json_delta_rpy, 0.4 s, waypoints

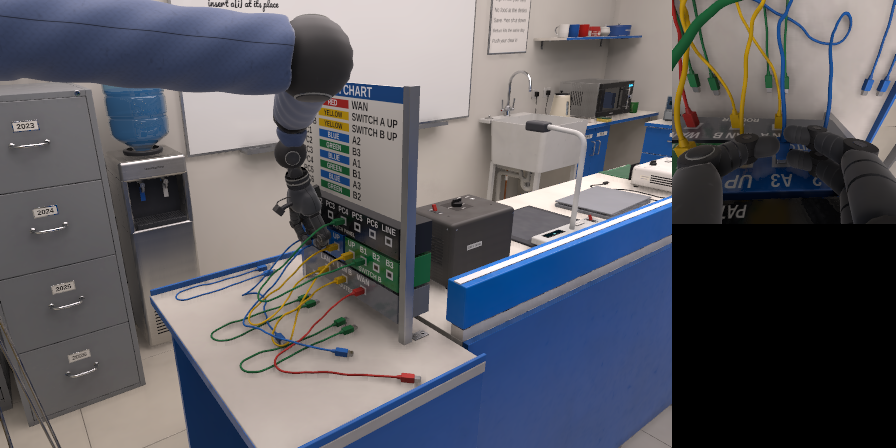R 858 -20 965, 27 6 -96, 4 100 8, 5, tips 0 -17 160, 15 9 162, -15 14 161. Base. Camera 182 -1051 1464, 55 76 -34, 80 -59 -2

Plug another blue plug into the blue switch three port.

{"arm": {"position": {"x": 12.2, "y": -0.9, "z": 0.4}, "rotation": {"roll": -0.1, "pitch": -0.1, "yaw": -0.2}, "grip": 0.00, "thumb": {"thumb_x": 0.0, "thumb_y": 21.0, "thumb_z": -14.0}, "index": {"index_x": 0.0, "index_y": -19.0, "index_z": -12.0}, "middle": {"middle_x": 0.0, "middle_y": -17.0, "middle_z": -9.8}}, "base": {"forward": 0.2, "left": 0.0, "turn_left": 0.0}}
